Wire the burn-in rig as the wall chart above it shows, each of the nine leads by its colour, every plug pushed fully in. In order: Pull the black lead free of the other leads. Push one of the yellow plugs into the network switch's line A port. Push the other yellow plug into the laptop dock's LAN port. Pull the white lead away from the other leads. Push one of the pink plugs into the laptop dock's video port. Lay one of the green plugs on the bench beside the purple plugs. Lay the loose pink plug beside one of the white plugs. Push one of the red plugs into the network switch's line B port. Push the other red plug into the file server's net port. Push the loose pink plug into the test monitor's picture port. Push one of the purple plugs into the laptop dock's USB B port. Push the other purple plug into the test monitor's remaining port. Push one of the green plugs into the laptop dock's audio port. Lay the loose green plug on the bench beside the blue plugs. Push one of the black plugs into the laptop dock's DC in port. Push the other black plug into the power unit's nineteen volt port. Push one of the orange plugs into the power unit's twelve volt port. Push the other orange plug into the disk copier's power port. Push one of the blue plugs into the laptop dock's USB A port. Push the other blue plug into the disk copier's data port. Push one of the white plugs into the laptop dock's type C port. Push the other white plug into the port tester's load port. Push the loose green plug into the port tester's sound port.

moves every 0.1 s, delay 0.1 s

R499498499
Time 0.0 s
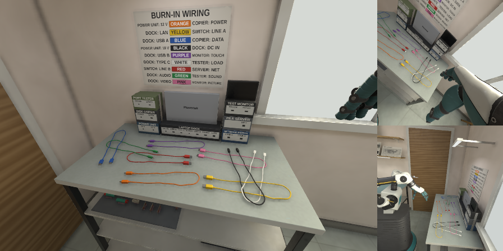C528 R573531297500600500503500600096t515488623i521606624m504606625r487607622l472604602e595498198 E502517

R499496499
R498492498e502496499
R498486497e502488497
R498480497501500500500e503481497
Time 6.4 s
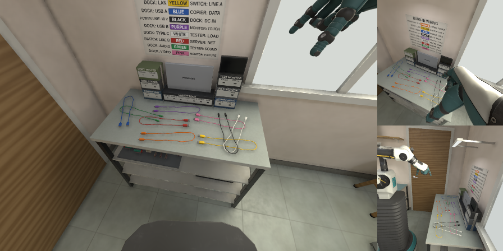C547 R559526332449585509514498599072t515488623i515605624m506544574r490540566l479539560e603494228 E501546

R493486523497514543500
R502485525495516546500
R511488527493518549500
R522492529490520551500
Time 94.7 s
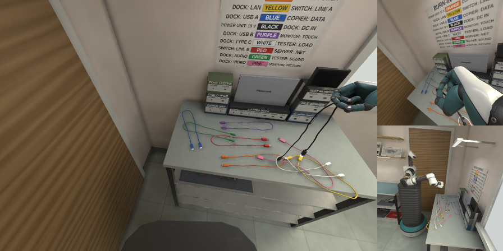C547 R612572336418557495493500600000t518539607i519550608m507545563r490543556l478542551e628560239 E501546

R500476499500504502500
R499483499
R499491499500501501500
hold
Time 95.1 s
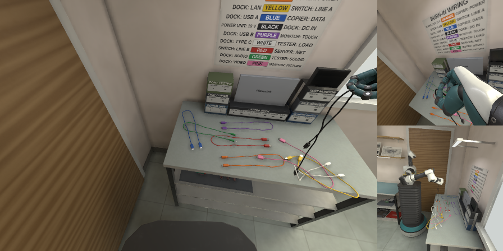C547 R613562335416555499499500600000t518539607i519550608m507545563r490543556l478542551e628555238 E501546

hold
hold
hold
hold
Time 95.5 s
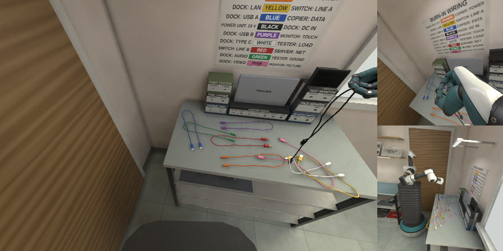C547 R613561335416554500499499600000t518539607i519550608m507545563r490543556l478542551e628555238 E501546

hold
R497499499
hold
hold
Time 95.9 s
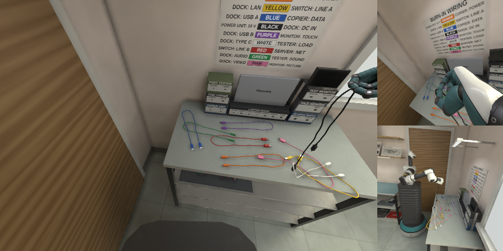C547 R613561335416554500499499600000t518539607i519550608m507545563r490543556l478542551e628555238 E501546

hold
hold
hold
hold
